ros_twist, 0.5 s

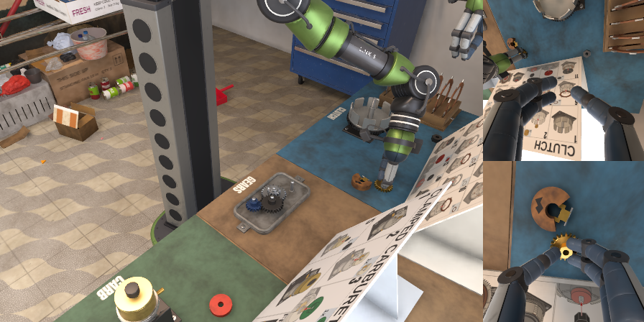R 570 -97 25, 0 1 -100, -14 99 1, 7, tips 0 -12 144, 12 12 146, -12 12 146. L 635 156 263, 1 -29 -96, 45 86 -26, 18, tips 0 18 145, 12 -17 146, -12 -17 146. Base. Camera 597 -831 656, -38 65 -66, 87 50 -1

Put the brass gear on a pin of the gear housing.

right_twist: {linear: {x: 0.001, y: 0.000, z: 0.015}, angular: {x: 0.00, y: 0.00, z: 0.00}}
right_gripper: {position: 0.000}
right_thumb: {thumb_x: 0.000, thumb_y: 0.000, thumb_z: 0.000}
right_index: {index_x: 0.000, index_y: 0.000, index_z: 0.000}
right_middle: {middle_x: 0.000, middle_y: 0.000, middle_z: 0.000}
left_twist: {linear: {x: 0.000, y: 0.000, z: 0.000}, angular: {x: 0.00, y: 0.00, z: 0.00}}
left_gripper: {position: 0.018}
left_thumb: {thumb_x: 0.000, thumb_y: 0.000, thumb_z: 0.000}
left_index: {index_x: 0.000, index_y: 0.000, index_z: 0.000}
left_middle: {middle_x: 0.000, middle_y: 0.000, middle_z: 0.000}
cmd_vel: {linear: {x: 0.000, y: 0.000}, angular: {z: 0.000}}
